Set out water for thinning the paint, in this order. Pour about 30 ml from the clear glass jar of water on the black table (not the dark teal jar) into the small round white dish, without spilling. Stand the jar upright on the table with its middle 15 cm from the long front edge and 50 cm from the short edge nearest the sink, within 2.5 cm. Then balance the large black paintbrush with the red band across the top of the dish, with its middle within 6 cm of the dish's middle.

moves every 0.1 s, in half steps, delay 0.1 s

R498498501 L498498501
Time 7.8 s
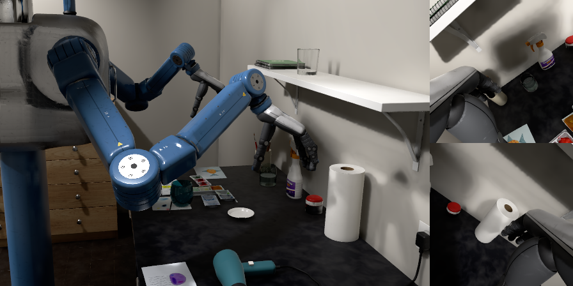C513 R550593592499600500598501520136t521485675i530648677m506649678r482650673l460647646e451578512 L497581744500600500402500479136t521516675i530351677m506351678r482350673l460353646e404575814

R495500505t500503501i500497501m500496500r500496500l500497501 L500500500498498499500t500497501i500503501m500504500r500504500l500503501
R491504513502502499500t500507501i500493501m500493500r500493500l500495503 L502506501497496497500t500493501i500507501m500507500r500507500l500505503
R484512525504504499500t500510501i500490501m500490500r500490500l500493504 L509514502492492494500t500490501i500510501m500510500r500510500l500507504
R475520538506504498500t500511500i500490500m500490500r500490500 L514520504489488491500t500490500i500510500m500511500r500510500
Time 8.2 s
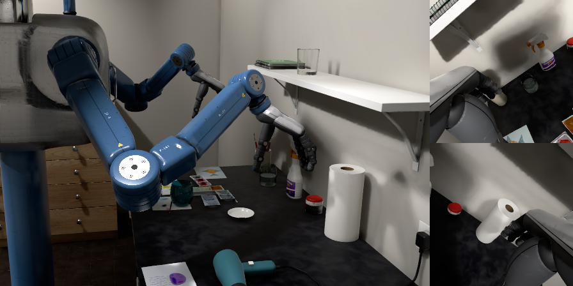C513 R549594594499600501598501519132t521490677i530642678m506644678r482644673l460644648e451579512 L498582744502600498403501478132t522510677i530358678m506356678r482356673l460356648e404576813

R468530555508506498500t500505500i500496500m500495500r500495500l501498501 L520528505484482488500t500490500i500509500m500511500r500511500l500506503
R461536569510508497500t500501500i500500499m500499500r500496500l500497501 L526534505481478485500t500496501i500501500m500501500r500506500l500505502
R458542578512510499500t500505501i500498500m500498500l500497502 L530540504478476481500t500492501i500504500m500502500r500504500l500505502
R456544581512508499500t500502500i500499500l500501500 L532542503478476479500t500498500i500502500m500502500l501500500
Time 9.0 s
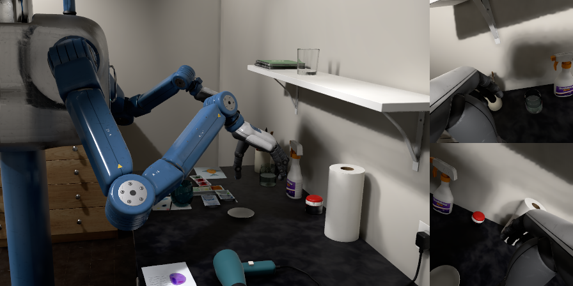C513 R534610623503599517600495506111t521502677i530633678m506635678r482635673l460637651e445598525 L512597744527593474416510447106t522495677i530368678m506369678r482368673l460366652e389591807

R460554578512508497500l501499501 L532546502478474479500t499503499i501500500m499500500
R464562572510506499500 L531546500478474479500i500500501m499500500
R474570561508506500500l500499500 L533548499478474481500t500503500i500499500m500499500
R482574547506504498500l500501500 L537550498478474481500t500501500m501500500l500499500e477558434
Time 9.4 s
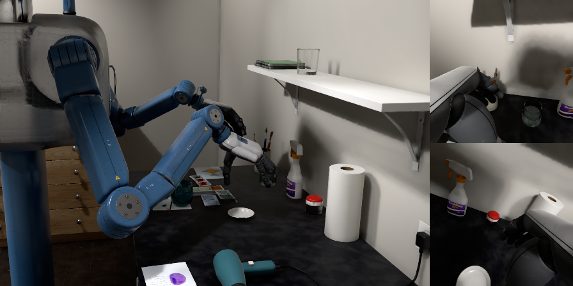C513 R526622640506597523600494500114t521499677i530634678m506635678r482635673l461634652e438610536 L520606744544583466428510432107t521498676i530369678m505369678r482368673l461367652e381603798

R490566532504502499500 L539550497478474479500e480558429
R497556518 L539550497478474479500
R499542511502500499500 L536550496478474481500
R499528504e492504500 L536546496481474483500
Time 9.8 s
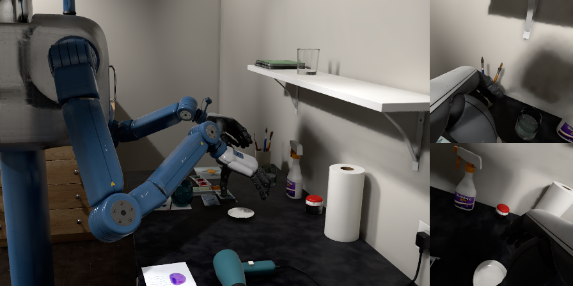C513 R525635646506597525600494498114t521499677i530634678m506635678r482635673l461636651e432616542 L529616744560571462442506419108t521498677i530369678m506369678r482368673l460366652e377614784

R501512502e498500499 L530542496483478484500
R499504498e500498500 L526534497486482487500
Re501500502 L518526497489486491500
L512514499494490493500
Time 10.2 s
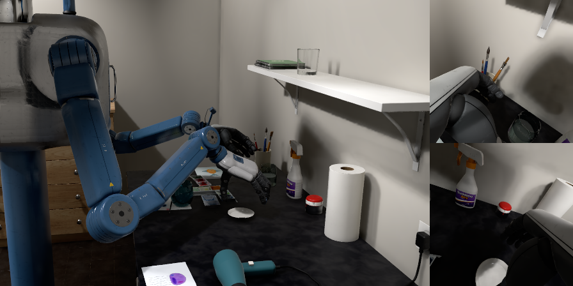C513 R525638647507596526600494499114t521499677i530634678m506635678r482635673l461636651e430616542 L536623743571560463454501411108t521498677i530369678m506369678r482368673l460366652e375623769

L506506498497494497500
hold
hold
L498498501
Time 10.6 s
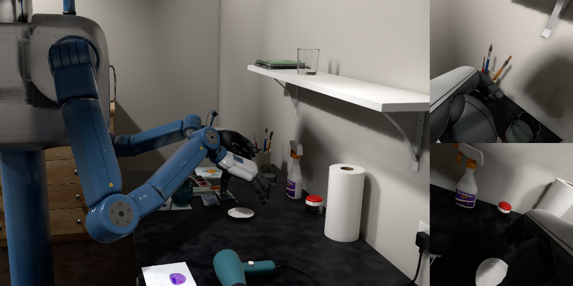C513 R525638647507596526600493498114t521499677i530634678m506635678r482635673l461636651e430616542 L537625743574558464457500410108t521498677i530369678m506369678r482368673l460366652e375625764

hold
hold
R498496501 L498496501
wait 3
L505502496t500498500i500502500m500502500r500502500
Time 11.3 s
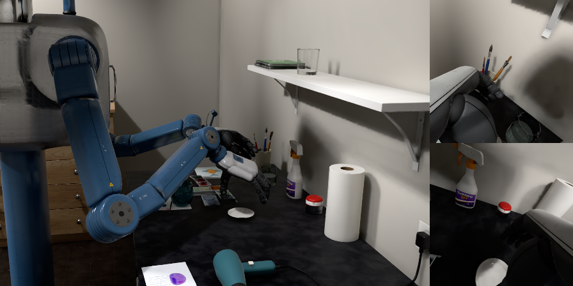C513 R525638647507596526600493498114t521499677i530634678m506635678r482635673l461636651e430616542 L537625743574558464457500410108t521498677i530369678m506369678r482368673l460366652e375625764

L512510492t500495500m500501500r500503500l500502501
L527522486t501486501i500507501m500504500r500503500l500503501
L540530480t500498500i500502500m500503500r500502500l501500500e535506476
L551538475t500499500m500501500r500502500l500501501e546506471
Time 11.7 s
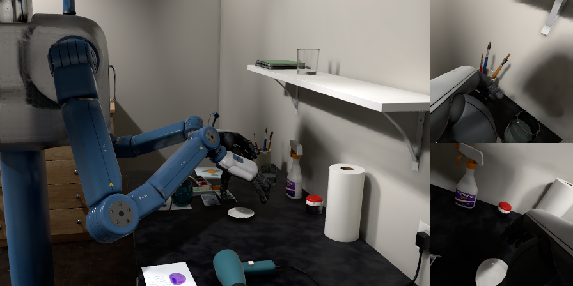C513 R525638647507596526600493498114t521499677i530634678m506635678r482635673l461636651e430616542 L540627742573558464457500410100t521492677i530372678m506371678r482371673l461368653e377626761

L555542474t500497500i500502500m500502500r500504500l500504502e549506466
L553540475t499500500i500502500m500503500r500503500l500502501e546506464
L544534479t500498500m500501500r500504500l500503501e540504466
L534526482t500490500i500505500m500503500r500502500l500503501e534504472
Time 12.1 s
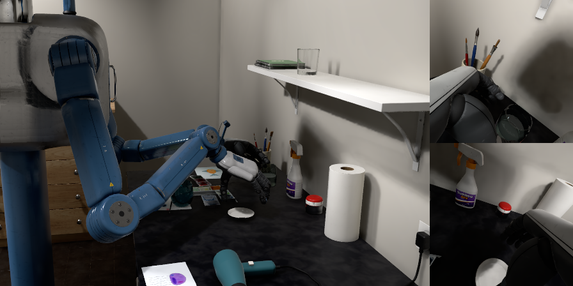C513 R525638647507596526600493498114t521499677i530634678m506635678r482635673l461636651e430616542 L552636737573558464456500410093t522489677i530375678m506374678r482374673l461371654e386627755

L527520486t500499500i500501500r500503500e527502478
L518514491t500501500m500501500l500501500e520502484
L511508495i500501500m500503500l499497499e514500490
Ll499498499
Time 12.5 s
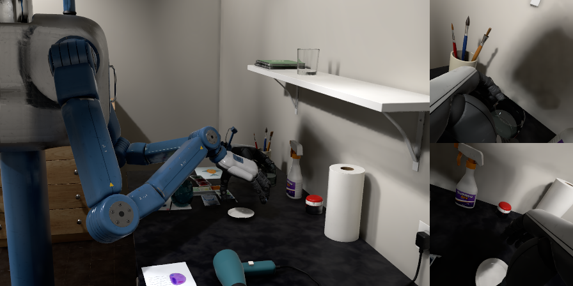C513 R525638647507596526600493498114t521499677i530634678m506635678r482635673l461636651e430616542 L558641734573558464456500410088t521486677i530377678m506376678r483378673l461376656e391628751

hold
Ll499498499
Lt500498500i500502500m500503500r500504500l499497499
Lt500497500i500504500m500505500r500505500l499497498
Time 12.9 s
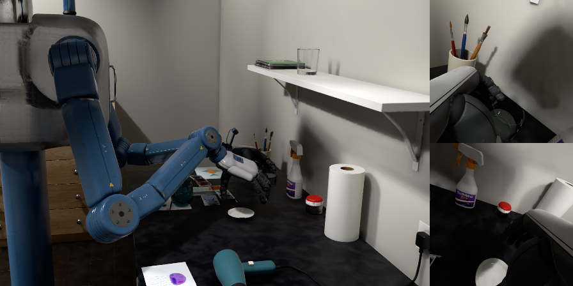C513 R525638647507596526600493498114t521499677i530634678m506635678r482635673l461636651e430616542 L559642734574558464457500410088t521488677i530378678m506379678r483378673l462379657e392628750

Lt500496500m500505500r500505500l499497498
Lt500496500i500504500m500505500r500505500
Lt500496500i500504500m499505500r500505500
Lt500496500i500504500m499505500r500505500l499495498
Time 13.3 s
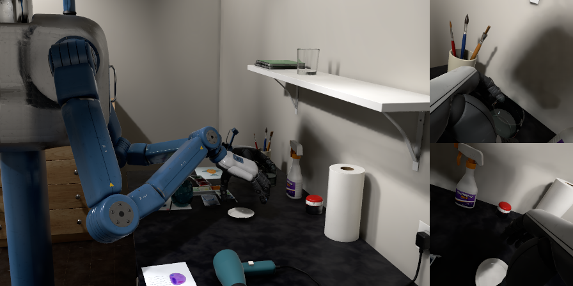C513 R525638647507596526600493498114t521499677i530634678m506635678r482635673l461636651e430616542 L559642734574558465457500410079t521484677i530383678m506384678r483384673l462381657e392628750

Lt500496500i500505500m500505500r500505500l499490497
Lt500501500i500505500m500505500r500505500
Li500505500m500505500r500505500
Li500506500m500500499r500505500
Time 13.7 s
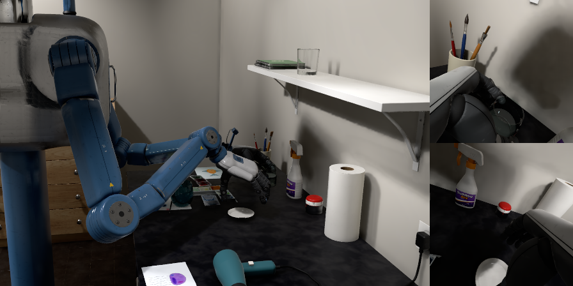C513 R525638647507596526600493498114t521499677i530634678m506635678r482635673l461636651e430616542 L559642734574558465457500410071t521481677i530389678m506390678r483390673l462377656e392628750

Li500506500m500499500r500505500
Li500506500r500505500
Lt500495499i500503499m500501500
Lt501483498i500508498m500505499l499497499
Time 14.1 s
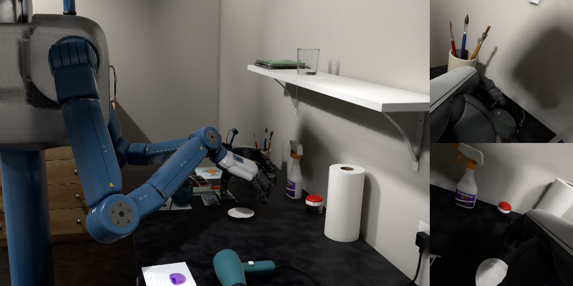C513 R525638647507596526600493498114t521499677i530634678m506635678r482635673l461636651e430616542 L559642734574558465457500410070t521484677i530394679m505390678r483397673l462375656e392628750

Lt502471496i500513497m500507498l499498499
Lt502469495i500516497m500507498r500504499
Lt502469495i499518497m500509498r500505499
hold
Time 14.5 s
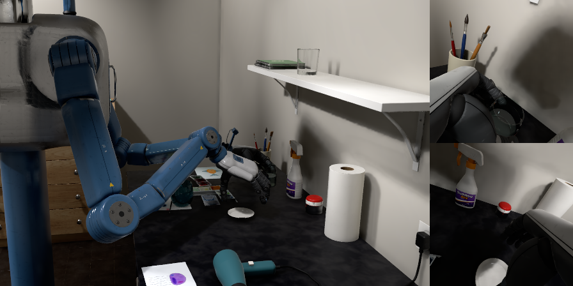C513 R525638647507596526600493498114t521499677i530634678m506635678r482635673l461636651e430616542 L559642734574558465457500410065t522480676i530395678m505393677r483397673l462377656e392628750

hold
R496506499r500498500 L492490502t501469495
R492518500t500504500i500498500m500499500l500499501 L486482502
R490532501501500502500t500500499i500499500r500499500l500502499 L473466501
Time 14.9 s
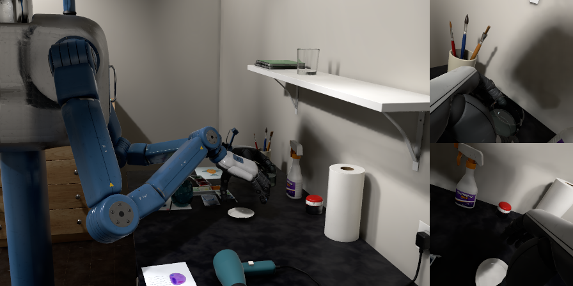C513 R525638647507596526600493498114t521499677i530634678m506635678r482635673l461636651e430616542 L559642734573558465457500410065t522480677i529395678m505393677r482398673l462378656e392628751

R490538503t500501500i500499500l500499500 L462454498499502498500
R492536500t500499500m500499500 L448442485502508499500e470494533
R494530500l499501500 L439438469504514499500e469490544
R496524499 L439444444506524500500
